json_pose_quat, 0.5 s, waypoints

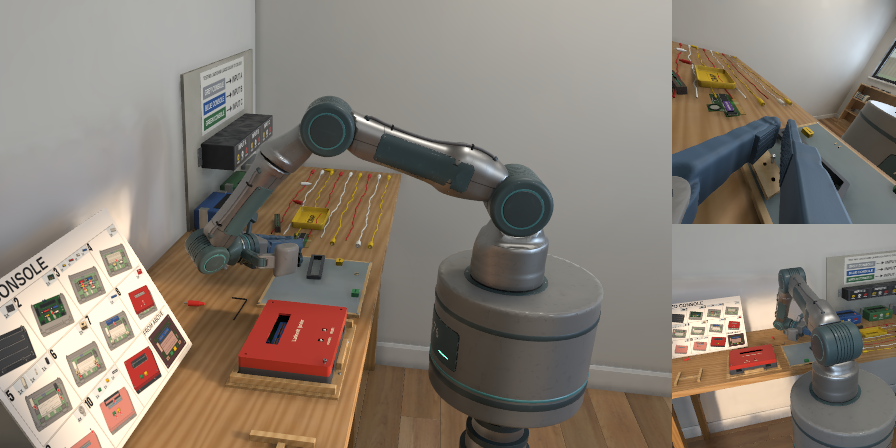R 436 -288 51, -85 -49 -19, -50 87 2, 7. Base. Camera 680 1176 660, -21 -91 -35, -98 21 4
{"arm": {"position": [0.436, -0.288, 0.051], "rotation": [0.618, 0.207, -0.742, 0.157], "gripper": 0.007}, "base": [0.000, 0.000, 0.000]}

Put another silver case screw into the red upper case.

{"arm": {"position": [0.429, -0.291, 0.048], "rotation": [0.590, 0.306, -0.704, 0.251], "gripper": 0.024}}
